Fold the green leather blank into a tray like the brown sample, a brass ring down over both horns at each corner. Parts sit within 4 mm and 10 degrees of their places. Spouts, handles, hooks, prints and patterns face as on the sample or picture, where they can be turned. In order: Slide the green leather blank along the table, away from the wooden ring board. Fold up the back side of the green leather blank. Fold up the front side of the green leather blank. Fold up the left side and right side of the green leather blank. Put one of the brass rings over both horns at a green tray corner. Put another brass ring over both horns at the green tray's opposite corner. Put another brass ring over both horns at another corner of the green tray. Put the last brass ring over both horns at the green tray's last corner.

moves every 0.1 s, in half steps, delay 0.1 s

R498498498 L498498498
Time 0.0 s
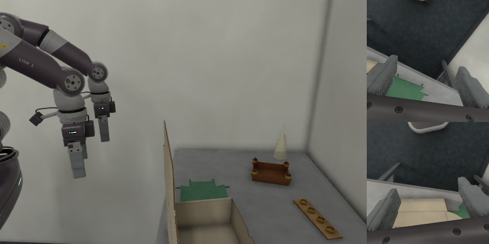C520 R428593407500600500472500596094e383500366 L425598471499600500472500596094e369504453

R489498489
R477496477504500498500
R466498468502500498500
R460500467
R469500476498500502500
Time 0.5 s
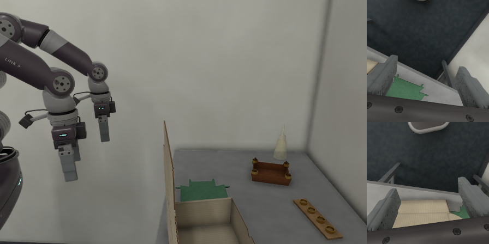C520 R422593401501600501472499596094e377499360 L425598471499600500472500596094e369504453

R484500488498500502500
hold
hold
R500498500
B501502499
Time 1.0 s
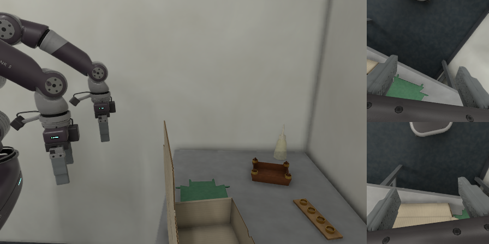C520 R420593400500600501472500596094e376499359 L425598471499600500472500596094e370504453

B505506498
B511512495
B517518493
B522524490
B526529488
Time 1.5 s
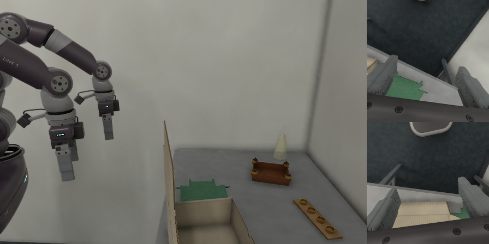C520 R424593406501600501473499596094e380499367 L431597477500600500474500597094e375504461

B531535486
B536539484
B540543482
B543547481
B545550480
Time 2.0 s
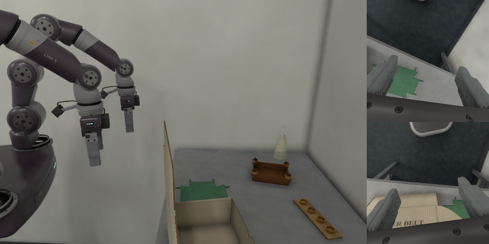C520 R439593429501600501480499598094e391499390 L450597500499600500481500598094e391504484

B548552479
B549554478
B550555477
B551555477
B551555477
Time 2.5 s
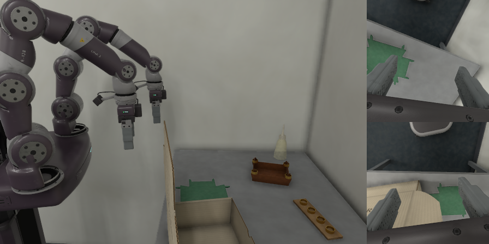C520 R460593455501600500488500599094e408499420 L476598525499600500489500599094e416504513

B550554478
B548552478
B545549480
B542547481
B539543482
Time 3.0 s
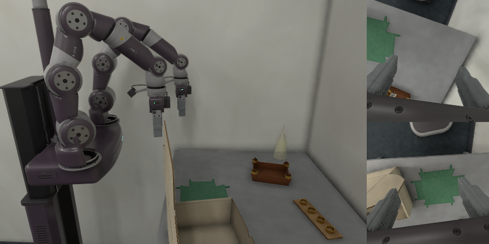C520 R478593476500600500495500600094e426499447 L500598544499600500496500600094e441504539

B536539484
B532534486
B527530488
B522524490
B516518492
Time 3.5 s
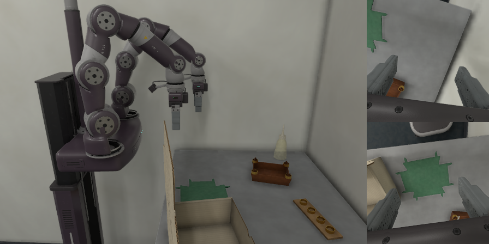C520 R493593490500600500500500600094e439499463 L518598557499600500501500600094e458504555

B511512495
B505506498
hold
hold
hold
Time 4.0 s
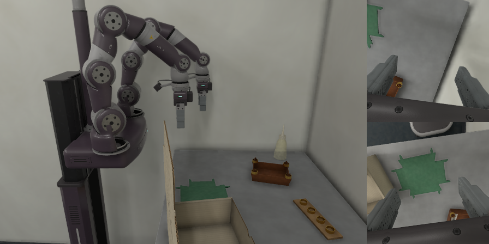C520 R495593492501600500501500600094e441499466 L520597559499600500501500600094e461504557

hold
hold
hold
hold
hold
R492498483 L504512483500500500493
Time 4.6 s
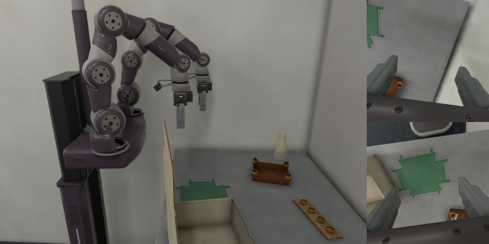C520 R495593492500600500501500600094e441499466 L521598559499600500501500600094e462504558

R486500463 L512530466500500500478
R481500440e470492483 L520552445
R475500426e466490484 L526564430500498498486
R478498432 L531572424
R482500450 L531574422500500498485
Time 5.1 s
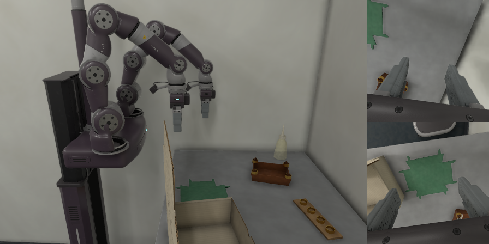C520 R491593480501600501501499600094e434497463 L525609547499600500501500600058e473509552

R489500473 L531572424
R495498491 L529572424498500498493
L529572424
L531572424498498498500
L531572424
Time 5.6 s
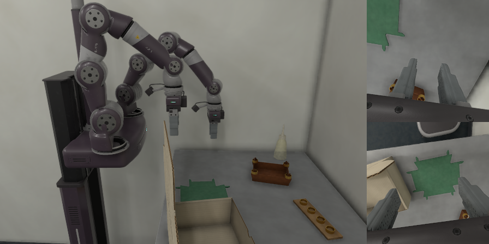C520 R490593475501600500501500600094e432497462 L533628527499600500501500600036e488523540

L531572424
L529572424
L529572424
L531572424
L529570426
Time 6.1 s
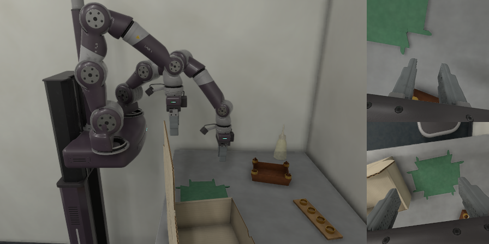C520 R490593474501600500501500600094e432497462 L541648508499600501500499600036e498543527

L525558439498498496500
L517542456
L509520477
hold
L500498500
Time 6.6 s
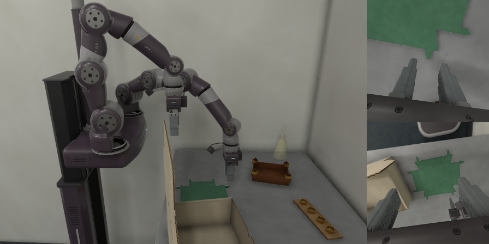C520 R490593474501600500501500600094e432497462 L546659496500600500499500600036e500555521

L500498502500500500500
hold
hold
hold
hold
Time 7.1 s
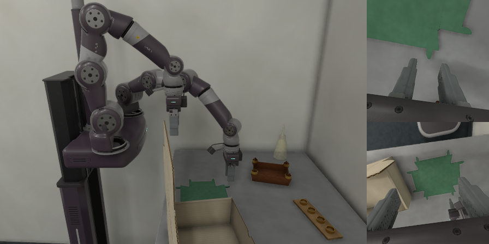C520 R490593474501600500501500600094e432497462 L546659496500600500499500600036e500556521

R496498502 L496496500
L496496502
R496498502 L498496502
hold
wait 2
L496512500
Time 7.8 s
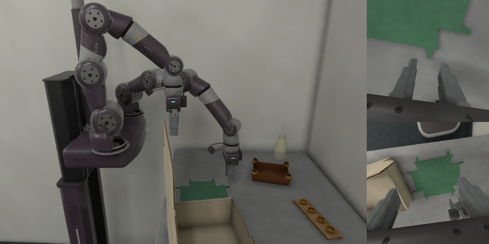C520 R490593475501600500501500600094e432497462 L546659496500600500499500600036e500555521

L496526500
L498542502
L500548502
L500542502
L500528502
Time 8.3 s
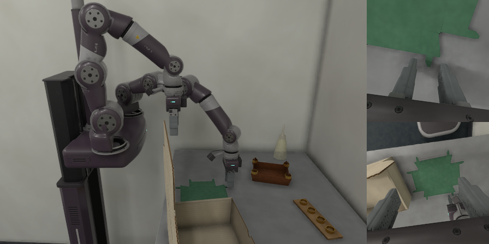C520 R490593474501600500501500600094e432497462 L546670496500600500499500600036e502564520

L500516502
L500510500
L500506500
hold
R500498500
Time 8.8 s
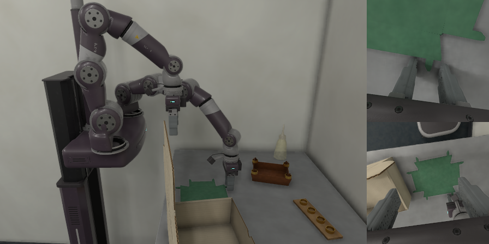C520 R489593475501600500501500600094e432497462 L546671496500600500499500600036e502566520

hold
L498506500500500498464
L496502498
L492498499
L492498499
hold
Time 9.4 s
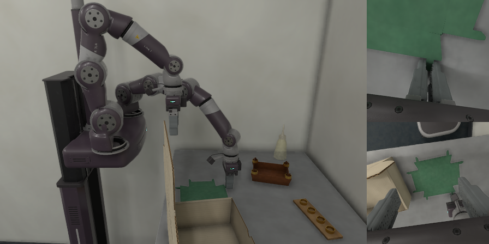C520 R490593475500600500501500600094e432497462 L546671496500600500499500600009e502564520

hold
hold
hold
hold
L501498508
L504500518
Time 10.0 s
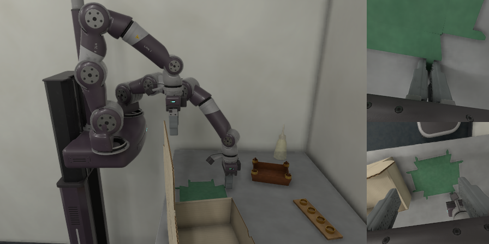C520 R490593474501600500501500600094e432497462 L545671496500600500499500600009e502564520

L508502533
L512504547
L515504557
L518502562
L520502564
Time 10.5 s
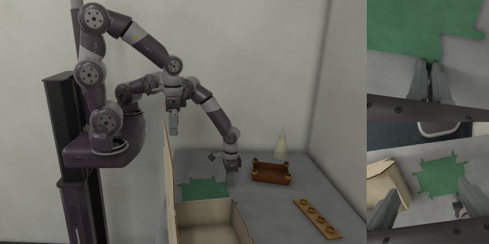C520 R489593474501600501501499600094e432497462 L549671507500600500499500600009e504563527

L520502562
L517502560
L517502560
L518502562
L517502560
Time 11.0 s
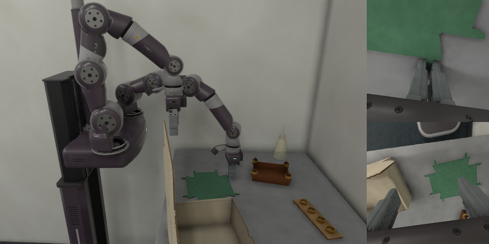C520 R489593474501600500501500600094e432497462 L554671520500600500499500600009e507563536

L517502560
L519502560
L517500560
L517500560
L517500560
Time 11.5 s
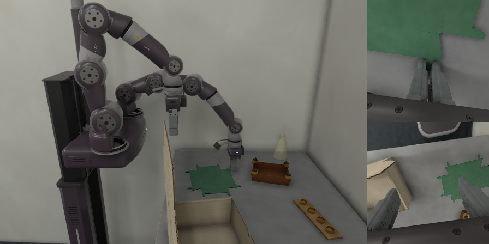C520 R489593474501600501501499600094e432497462 L558671535500600500499500600009e510565545

L519500558
L517500558
L517502558
L516500550
L511500541
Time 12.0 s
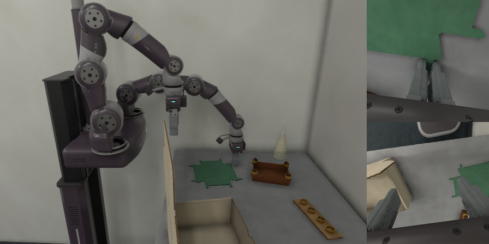C520 R489593474501600500501500600094e432497462 L563671549500600500499500600009e511568554

L507502527500500500523
hold
L498500504
hold
hold
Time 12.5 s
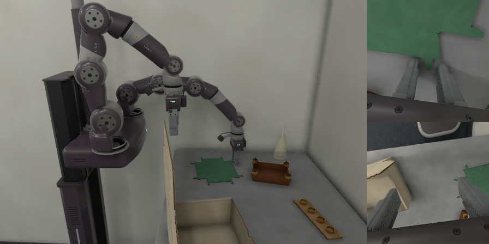C520 R489593474501600500501500600094e432497462 L565671554500600500499500600032e512569556

hold
hold
L498488500
L498474500
L500462500
R498502502500500500493 L498460498500500500497
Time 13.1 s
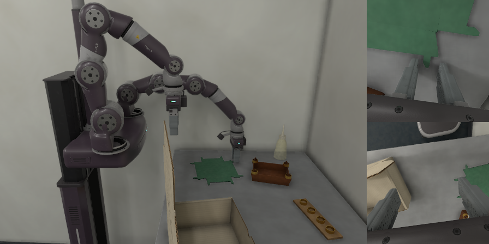C520 R490593475501600500501500600094e432497462 L565667554500600500499500600032e511565556

R502514516502500500500 L497470494498500500500
R510530535506500499485 L499484490496500498496
R519548560508500501500 L501492488492500499500
R525562578510500501485 L500492486490500499496
R527570587512498501500 L500490484488500499500
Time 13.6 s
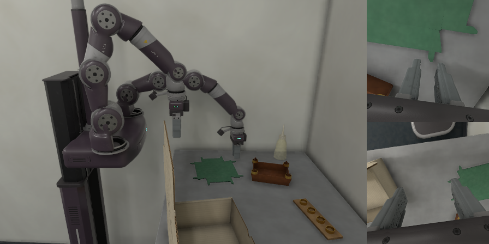C520 R494604488499600506501494600057e444499466 L565662551501600494499506600021e510561556

R527570587514498500485 L498488484488502499495
R524570586516500500500e583530551 L498488482488500497500
R526570585516500498483e579536555 L500488482488500497496
R527570587514500498500e573546556 L500488482488500499500
R527570587516500500483e567554556 L500490484488500499497
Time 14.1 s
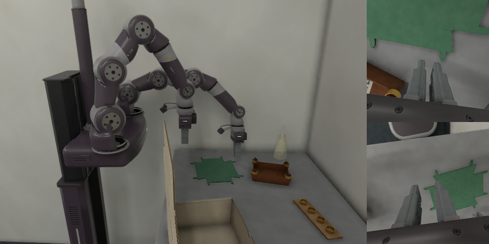C520 R500621508498599515500485599025e465508479 L565660547502599484499516599012e510559557

R525572588518500500500e563558555 L498490484488500499500
R524572586518500500494 L498490484488500499500
R524574584516498498500 L498490486488500499500
R522576580514498498500 L498490486488500497491
R515582575512500499500 L498492486488502497500
